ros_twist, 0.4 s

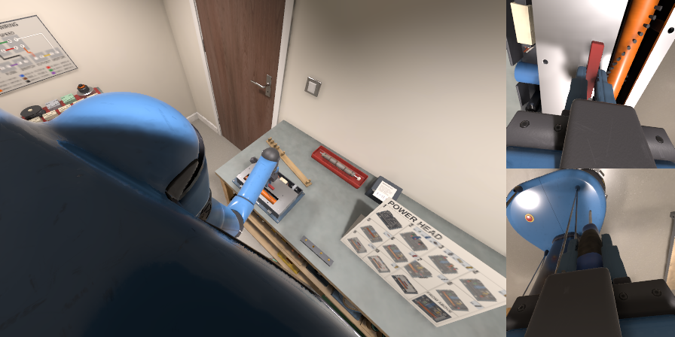R 140 -219 797, 0 0 -100, -9 -100 0, 30. L 467 323 906, 0 0 -100, -100 1 0, 14. Base. Head 44 56. Camera 81 51 1728, 40 39 -83, 70 -72 0

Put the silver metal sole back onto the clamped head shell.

right_twist: {linear: {x: 0.000, y: 0.000, z: 0.000}, angular: {x: 0.00, y: 0.00, z: 0.00}}
right_gripper: {position: 0.000}
left_twist: {linear: {x: 0.001, y: -0.001, z: -0.003}, angular: {x: 0.00, y: 0.00, z: 0.00}}
left_gripper: {position: 0.034}
cmd_vel: {linear: {x: 0.000, y: 0.000}, angular: {z: 0.000}}
head: {pan: 0.00, tilt: 0.00}
